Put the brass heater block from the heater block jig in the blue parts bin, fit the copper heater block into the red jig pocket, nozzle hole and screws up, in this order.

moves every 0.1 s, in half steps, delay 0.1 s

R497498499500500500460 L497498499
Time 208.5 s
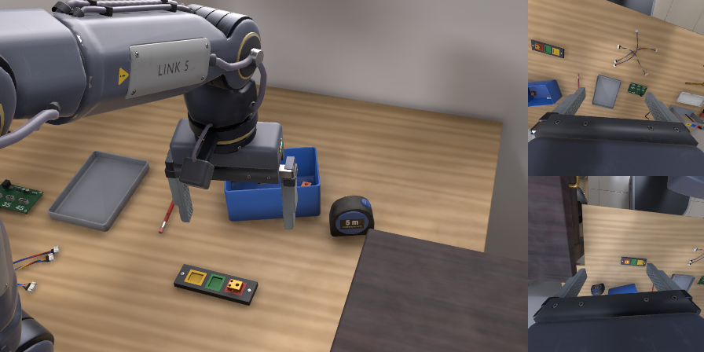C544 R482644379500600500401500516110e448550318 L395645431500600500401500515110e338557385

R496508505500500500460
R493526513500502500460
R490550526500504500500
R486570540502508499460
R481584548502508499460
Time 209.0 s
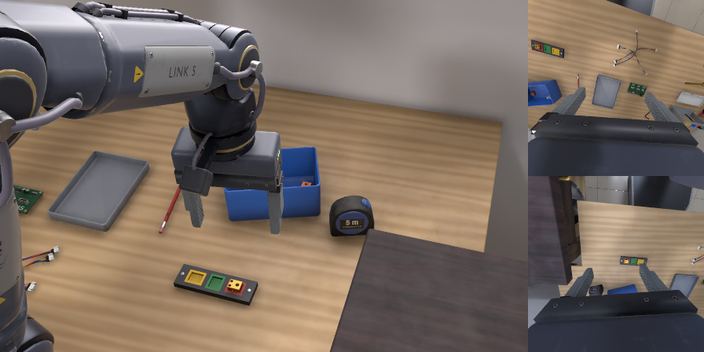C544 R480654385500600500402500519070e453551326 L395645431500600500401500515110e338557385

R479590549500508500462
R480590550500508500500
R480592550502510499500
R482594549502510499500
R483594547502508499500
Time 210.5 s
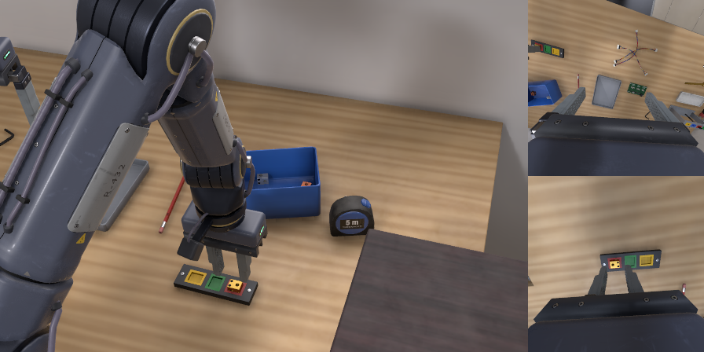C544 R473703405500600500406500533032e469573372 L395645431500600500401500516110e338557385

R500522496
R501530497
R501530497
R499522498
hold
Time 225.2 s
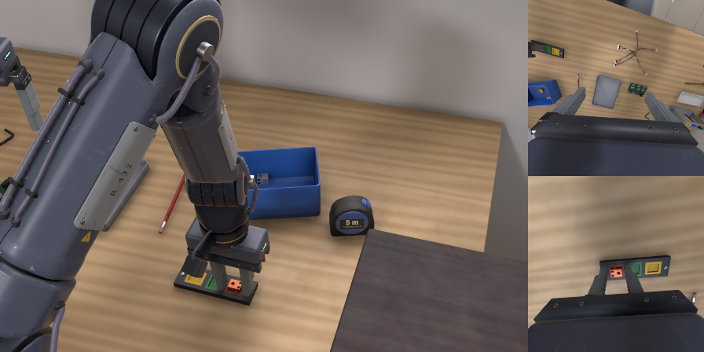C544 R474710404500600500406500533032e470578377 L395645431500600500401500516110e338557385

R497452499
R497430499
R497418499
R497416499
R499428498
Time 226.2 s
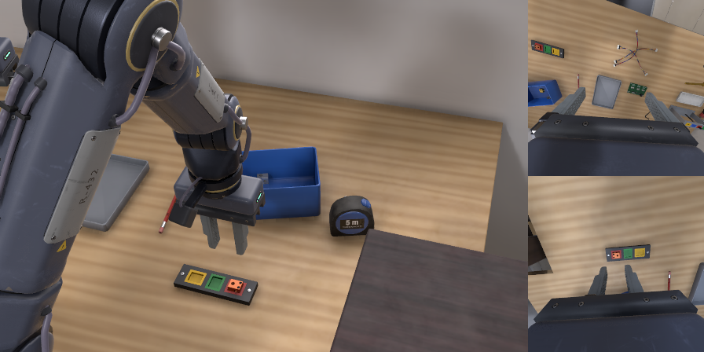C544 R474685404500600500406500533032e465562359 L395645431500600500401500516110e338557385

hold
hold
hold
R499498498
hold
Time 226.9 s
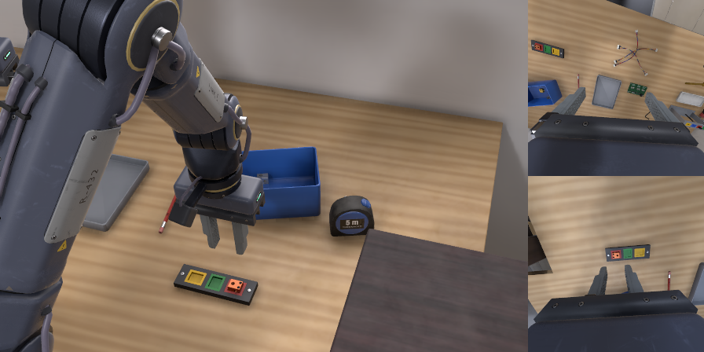C544 R474685404500600500406500533032e465562359 L395645431500600500401500516110e338557385

done
